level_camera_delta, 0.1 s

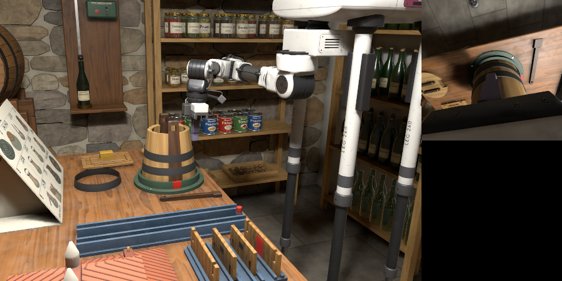R -49 358 1235, -5 100 -2, 35 0 -94, 0. Base. Camera 502, 0 29 96, 100 -2 0

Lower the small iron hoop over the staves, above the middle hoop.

R501495500500501500500 B500500500
